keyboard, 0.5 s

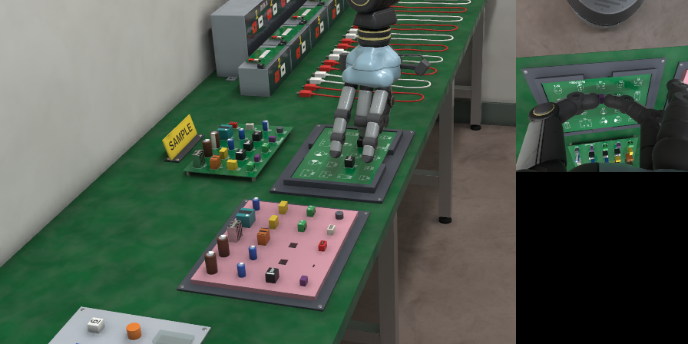R 158 685 1473, -4 100 -8, -45 -9 -89, 5, tips 0 -16 158, 30 113 166, 0 13 160, -30 114 165. Camera 736, -4 45 89, 100 9 0

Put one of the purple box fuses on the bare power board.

> d12 f29 w31 q7 x4
